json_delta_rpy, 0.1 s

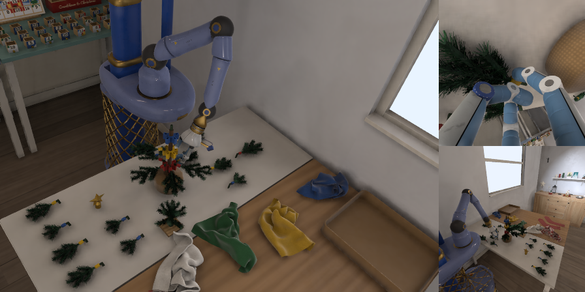R 381 -91 23, 0 -50 -87, 0 -87 50, 11, tips 0 20 120, 10 3 147, -10 3 148. Base. Camera 1249 -849 1211, -48 55 -68, 67 74 13

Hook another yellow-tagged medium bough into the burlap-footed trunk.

{"arm": {"position": {"x": -0.1, "y": -0.2, "z": 8.8}}}
